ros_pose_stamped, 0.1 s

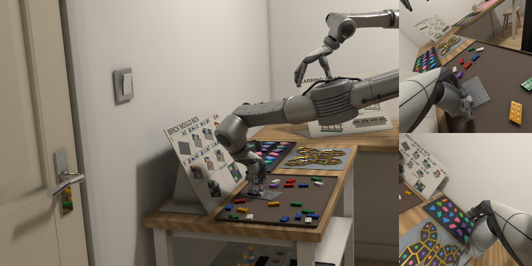R 525 -421 297, 0 0 -100, 100 0 0, 104, tips 9 -10 133, 25 112 135, 7 113 135, -11 113 131. L 691 76 19, -7 9 -99, 31 95 6, 1, tips 18 -38 123, 19 -63 123, 7 -47 72, -11 -45 64. Camera 469 1637 528, 24 -95 -19, -97 -23 -6
right_pose: {position: {x: 0.5252, y: -0.4215, z: 0.2969}, orientation: {x: -0.707, y: -0.707, z: 0.001, w: 0.001}}
right_gripper: {position: 0.1037}
right_thumb: {thumb_x: 0.0088, thumb_y: -0.0100, thumb_z: 0.1331}
right_index: {index_x: 0.0249, index_y: 0.1123, index_z: 0.1349}
right_middle: {middle_x: 0.0065, middle_y: 0.1127, middle_z: 0.1353}
right_ring: {ring_x: -0.0114, ring_y: 0.1131, ring_z: 0.1313}
left_pose: {position: {x: 0.6909, y: 0.0761, z: 0.0188}, orientation: {x: -0.156, y: -0.986, z: -0.039, w: 0.040}}
left_gripper: {position: 0.0014}
left_thumb: {thumb_x: 0.0175, thumb_y: -0.0378, thumb_z: 0.1226}
left_index: {index_x: 0.0187, index_y: -0.0634, index_z: 0.1234}
left_middle: {middle_x: 0.0073, middle_y: -0.0473, middle_z: 0.0722}
left_ring: {ring_x: -0.0106, ring_y: -0.0452, ring_z: 0.0643}

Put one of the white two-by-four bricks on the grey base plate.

right_pose: {position: {x: 0.5255, y: -0.4215, z: 0.2967}, orientation: {x: -0.707, y: -0.707, z: 0.001, w: 0.001}}
left_pose: {position: {x: 0.6923, y: 0.0793, z: 0.0169}, orientation: {x: -0.156, y: -0.986, z: -0.032, w: 0.044}}
left_gripper: {position: 0.0000}
left_thumb: {thumb_x: 0.0175, thumb_y: -0.0428, thumb_z: 0.1216}
left_index: {index_x: 0.0193, index_y: -0.0595, index_z: 0.1221}
left_middle: {middle_x: 0.0073, middle_y: -0.0473, middle_z: 0.0720}
left_ring: {ring_x: -0.0106, ring_y: -0.0453, ring_z: 0.0644}
